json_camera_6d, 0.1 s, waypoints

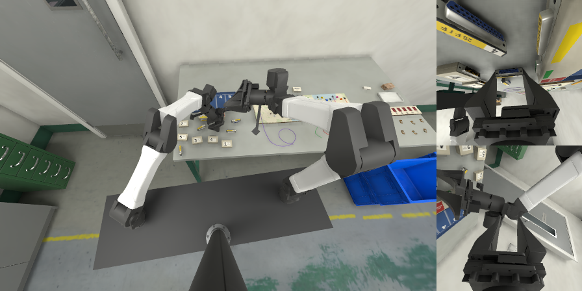R 38 -156 592, -93 -14 35, -33 -11 -94, 36. L -1 -108 826, 62 43 66, 15 -89 44, 54. Camera 706, 0 -45 -89
{"right": {"position": [0.038, -0.156, 0.592], "rotation": [-0.166, 0.984, -0.060, -0.332, -0.113, -0.937], "gripper": 0.036}, "left": {"position": [-0.001, -0.108, 0.826], "rotation": [-0.771, 0.168, 0.615, 0.154, -0.887, 0.436], "gripper": 0.054}}

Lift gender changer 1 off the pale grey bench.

{"right": {"position": [0.038, -0.156, 0.592], "rotation": [-0.166, 0.984, -0.058, -0.332, -0.112, -0.937], "gripper": 0.036}, "left": {"position": [-0.001, -0.108, 0.826], "rotation": [-0.771, 0.169, 0.614, 0.151, -0.888, 0.435], "gripper": 0.044}}
